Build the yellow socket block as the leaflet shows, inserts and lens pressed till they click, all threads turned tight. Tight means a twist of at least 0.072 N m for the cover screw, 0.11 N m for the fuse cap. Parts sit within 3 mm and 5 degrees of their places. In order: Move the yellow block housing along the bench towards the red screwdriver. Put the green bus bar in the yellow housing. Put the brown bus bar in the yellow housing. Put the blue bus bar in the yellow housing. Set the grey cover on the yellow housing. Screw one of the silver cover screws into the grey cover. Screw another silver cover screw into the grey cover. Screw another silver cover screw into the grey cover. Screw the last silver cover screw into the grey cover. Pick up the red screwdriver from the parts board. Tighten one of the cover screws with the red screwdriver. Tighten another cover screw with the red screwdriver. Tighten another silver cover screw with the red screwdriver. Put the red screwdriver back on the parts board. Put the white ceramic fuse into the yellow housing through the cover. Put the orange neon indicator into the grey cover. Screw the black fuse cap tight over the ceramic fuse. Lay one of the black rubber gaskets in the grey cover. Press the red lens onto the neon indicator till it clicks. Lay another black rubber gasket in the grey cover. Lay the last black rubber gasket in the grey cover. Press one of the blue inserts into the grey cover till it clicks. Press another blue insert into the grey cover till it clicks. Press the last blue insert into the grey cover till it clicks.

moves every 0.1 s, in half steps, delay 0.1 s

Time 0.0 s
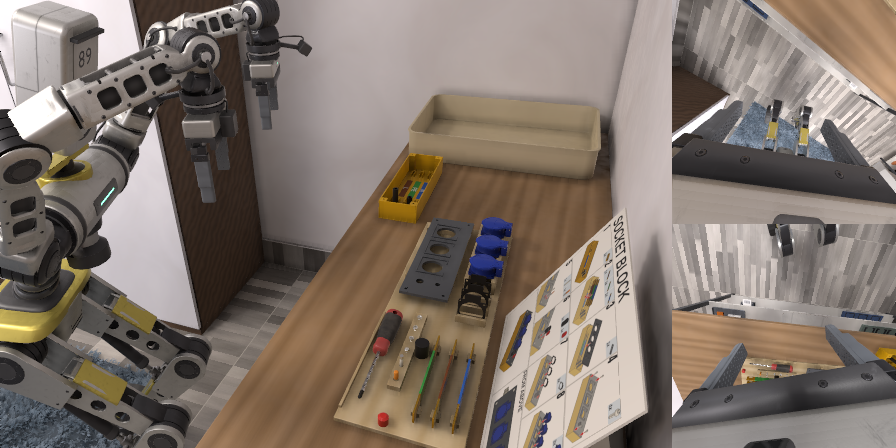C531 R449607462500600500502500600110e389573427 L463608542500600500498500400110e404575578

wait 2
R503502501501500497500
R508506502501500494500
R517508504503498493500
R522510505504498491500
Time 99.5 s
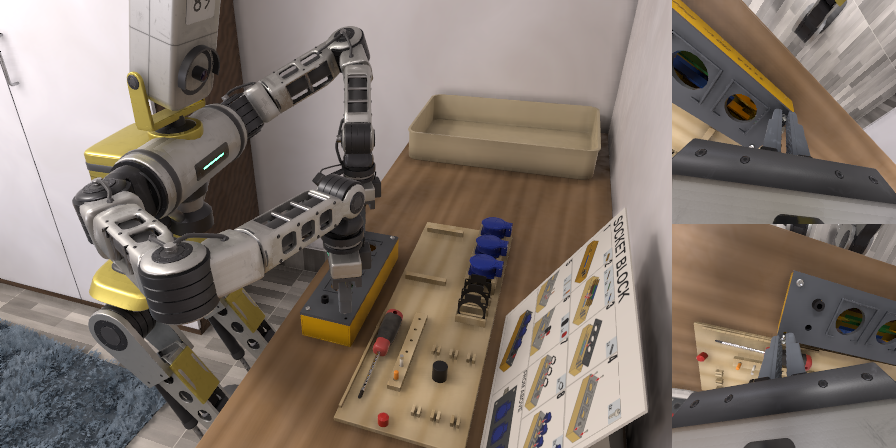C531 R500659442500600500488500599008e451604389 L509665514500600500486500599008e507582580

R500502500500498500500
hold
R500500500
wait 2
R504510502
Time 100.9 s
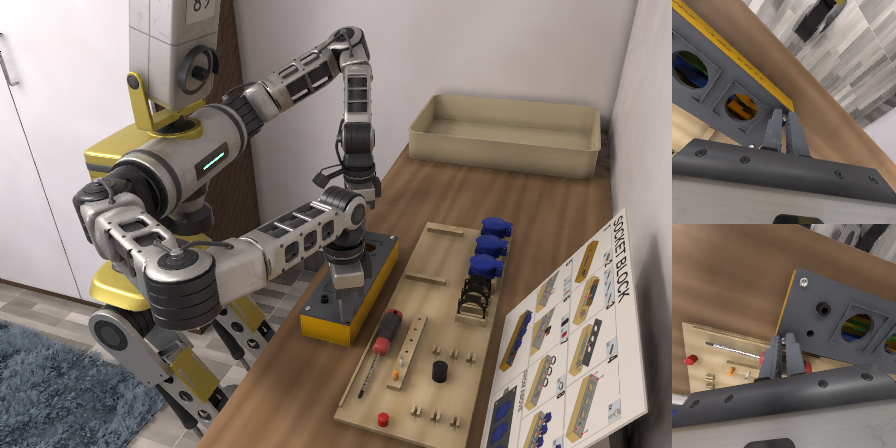C531 R501664442500600500486500599008e452606389 L509665514500600500486500599008e507582580

hold
R500506500500544500500 L500506500500538500500
R500504500500588500500 L500506500500576500500
R500504500500604500500e501492502 L500506500500590500500
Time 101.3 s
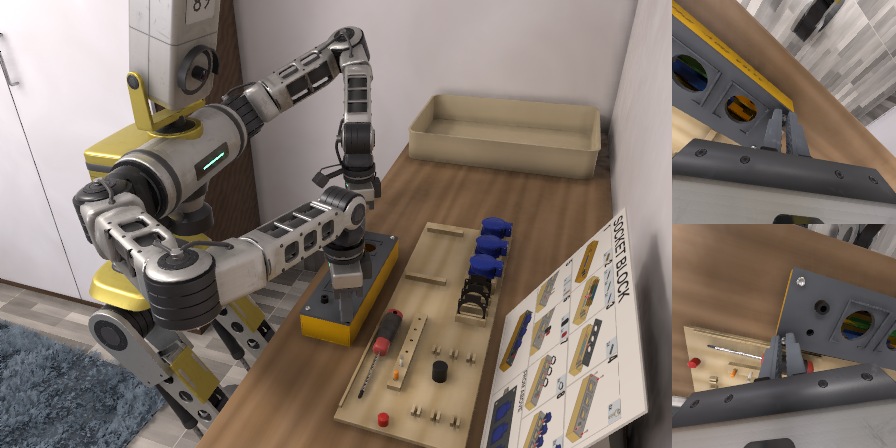C531 R501664442501600500499500600008e452606389 L509665514500600500497500600008e507583580

R500504500500606500500 L500506500500592500500
R500504500501606502500 L500506500500594500500e503510501
R500504500501606502500 L501504497500594500500
R501504502500606500500 L501504497501592502500
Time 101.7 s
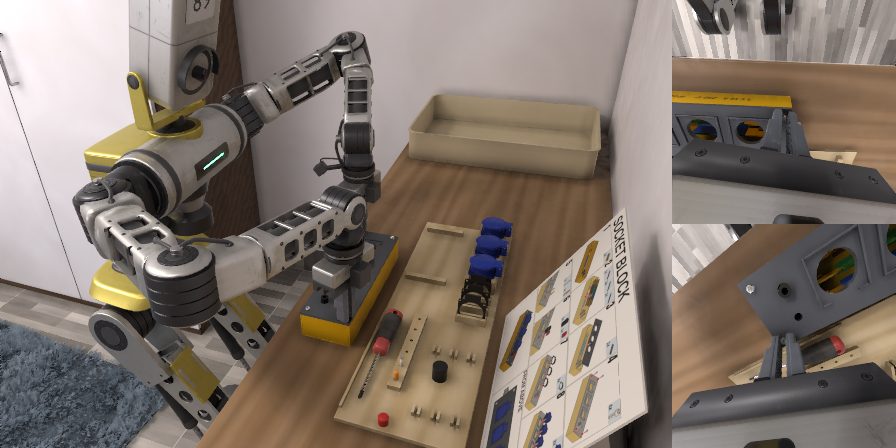C531 R501664442500600500570500572008e452605389 L509665514500600500561500579008e508585581

R501504502500606500500 L499504498499592503500
R501504502502604499500 L499504498498594501500e502508503
R501504502502606499500 L499504498498594501500
R501504502500606500500 L499504498498592501500
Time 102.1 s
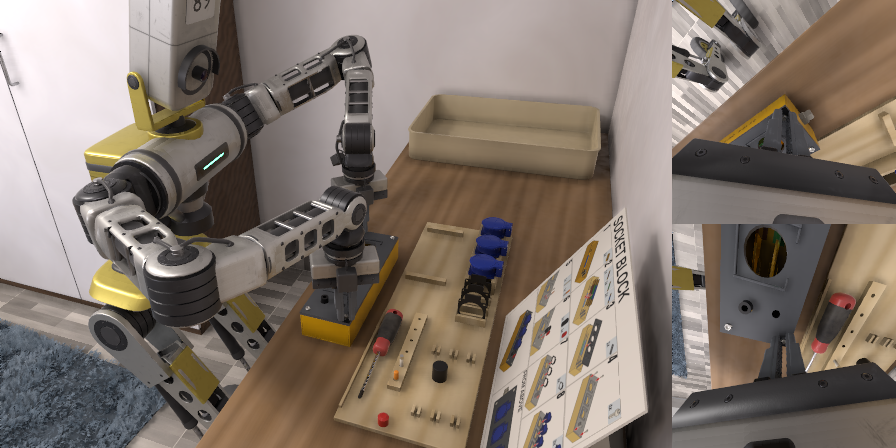C531 R501664442500600500600500501008e452605389 L510665514500600501598500522008e508587582

R501504502500606500500e501492502 L499504498498592501500
R501504502502606499500 L499504498500594500500
R501504502502606499500 L499502498500594500500e502504499
R501502502500606500500 L499502498499592503500
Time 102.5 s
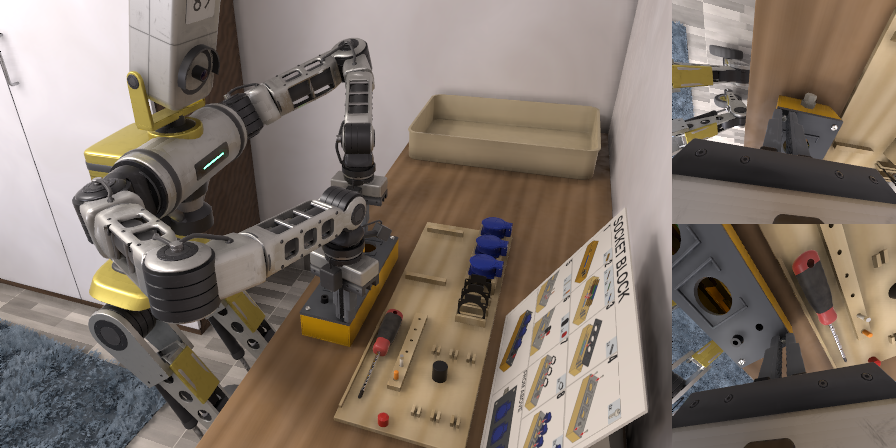C531 R501664442500600500571500429008e452604390 L510665514501600500589500455008e509589583

R501502502500606500500 L499502498499592503500
R501502502500606500500 L499502498500592500500
R501502502500606500500 L499502498500592500500e501504502
R502502499500606500500 L499502498500592500500
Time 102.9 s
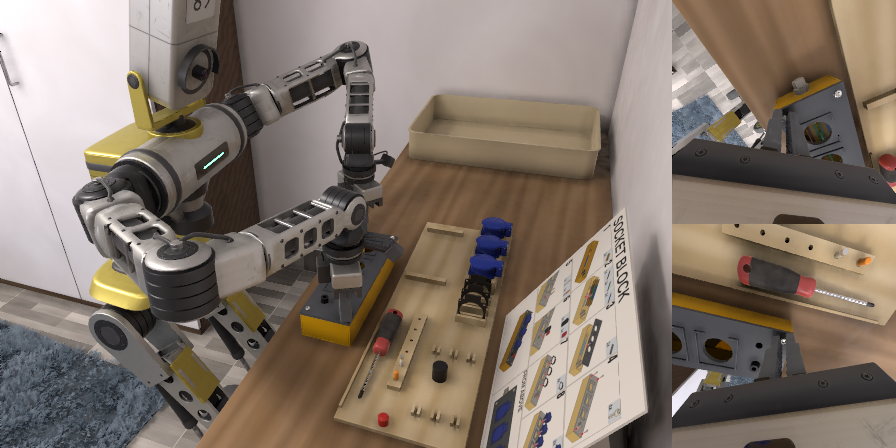C531 R501664442500600500499500400008e452603390 L510665514500600500540500408008e509591583

R502502499500604500500e497488499 L499502498500594500500
R500502500500606500500 L499502498501594502500
R500502500499606498500 L500500500501592502500e501504502
R500502500500604500500 L500500500500592500500
